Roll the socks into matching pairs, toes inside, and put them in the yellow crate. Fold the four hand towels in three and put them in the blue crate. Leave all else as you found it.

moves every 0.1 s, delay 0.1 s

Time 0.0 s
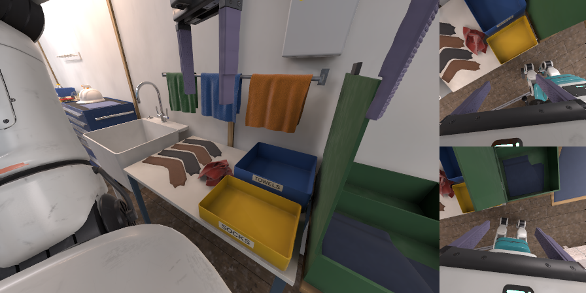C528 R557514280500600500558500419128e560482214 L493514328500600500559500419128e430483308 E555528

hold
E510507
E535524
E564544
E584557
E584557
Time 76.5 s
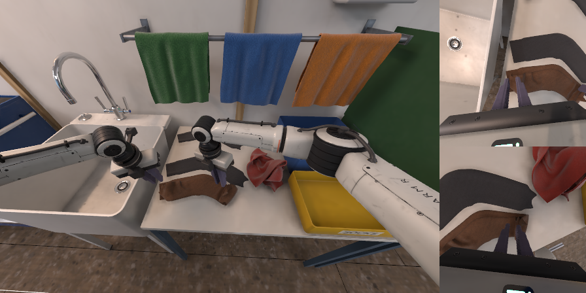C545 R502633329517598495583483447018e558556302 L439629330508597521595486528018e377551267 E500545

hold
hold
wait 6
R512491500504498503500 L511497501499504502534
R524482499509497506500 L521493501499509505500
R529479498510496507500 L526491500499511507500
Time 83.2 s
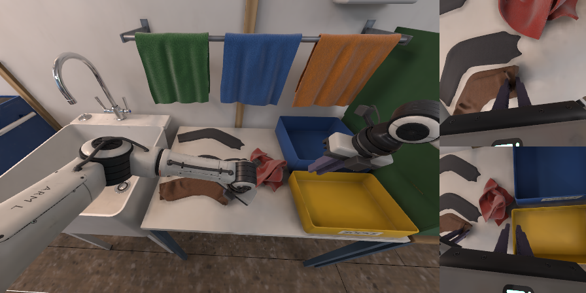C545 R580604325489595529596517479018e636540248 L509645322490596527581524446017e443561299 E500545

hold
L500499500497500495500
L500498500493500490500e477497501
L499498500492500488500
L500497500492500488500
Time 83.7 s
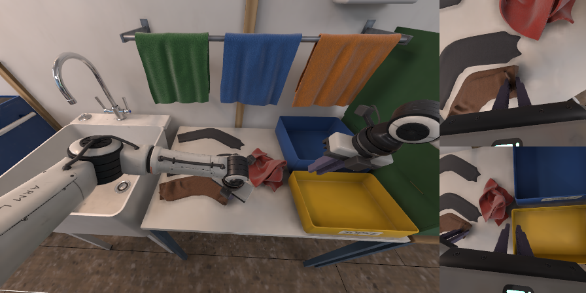C545 R580604325489595529596517479018e636540248 L509644322499598521583513445017e438561299 E500545

L500497500492500488500
L500497500492500488500
L500498500492500488500
L500499500492500488500
L499499501492500488500
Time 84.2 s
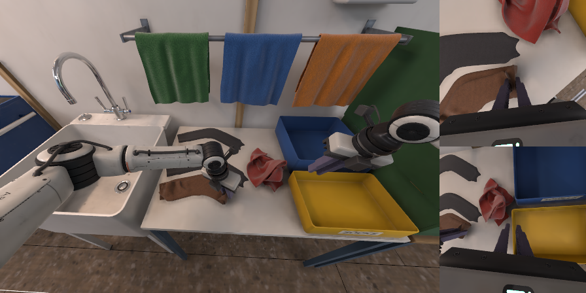C545 R580604325489595529596518479018e636540248 L509642322522597506582485446017e424563297 E500545

L499498501492500489500
L499498501492500489500
L500499500492500488500
L499499500492500488500
L499499500492500488500
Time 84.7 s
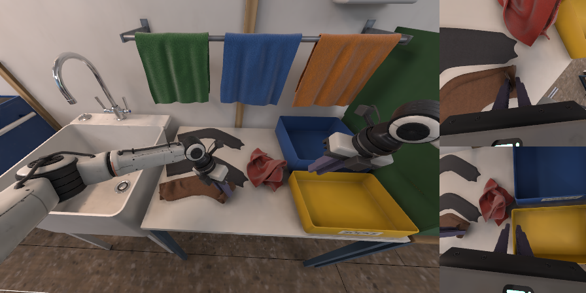C545 R580604325489595529596517479018e636540248 L508642322544590492576458450017e415568292 E500545

L500499501493500488500
L499499501493500488500
L499499501492500488500
L499500501492500488500
L500500500492500488500
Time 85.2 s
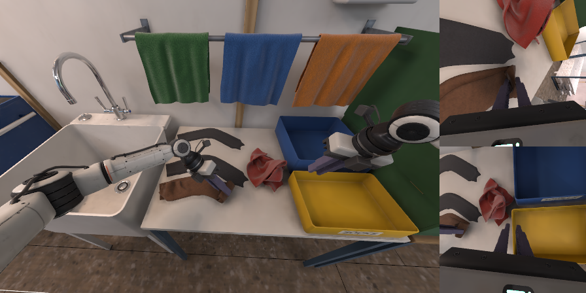C545 R580604325489595529596517479018e636540248 L508641323563575479563435458017e412575287 E500545

L500500500492500488500
L499499500492500488500
L499499501492499489500
L500500501495499493500
hold
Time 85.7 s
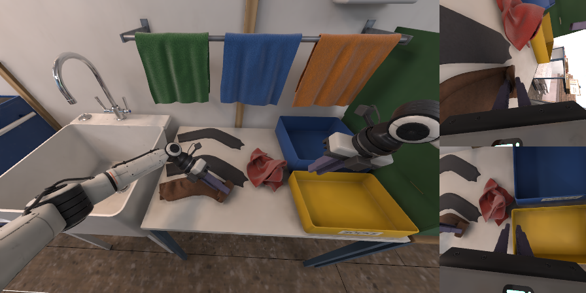C545 R580604325489595529596517479018e636540248 L507641323578555470547417469017e415582283 E500545

hold
hold
L499499500500500501513
L499498500
L499498500
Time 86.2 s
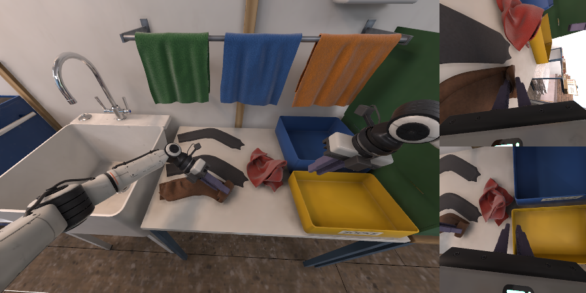C545 R580604325489595529596517479018e636540248 L507640323578555470547417470018e415583283 E500545

L499498501
L496499503
L494499505
L493499505
L492499505
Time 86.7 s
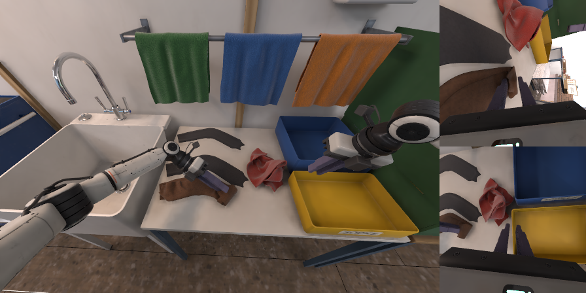C545 R580604325489595529596517479018e636540248 L505639324578555470547417470030e414582283 E500545

L490499506
L489499507e500495505
L489498508
L489498508501501501500
L493493505504501505500
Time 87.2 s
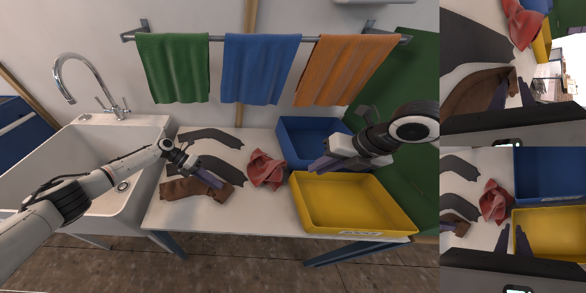C545 R580604325489595529596517479018e636540248 L500639328578555470547417470030e414580284 E500545

L496489503507500510500
L497488502509499513500
L497488502508500512500
L498492501505500507500
hold
